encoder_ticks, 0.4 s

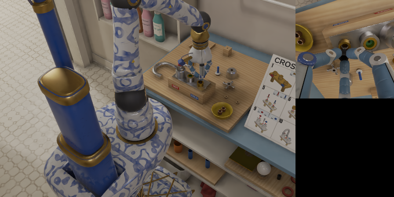R joints -43 11 -57 127 12 47 -66, 388 -62 876, 1 0 -100, 73 68 0, 12, tips 0 -15 146, 11 5 146, -13 7 146. Torso joints 432. Base. Camera -485 -652 1799, 49 52 -70, 65 -76 -10
1564,2168,1396,3497,2186,2584,1301,12,0,-15,146,11,5,146,-13,7,146,432,0,0,2048

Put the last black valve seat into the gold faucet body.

1574,2179,1404,3500,2198,2578,1286,0,0,-8,143,-1,0,139,-2,1,140,432,0,0,2048
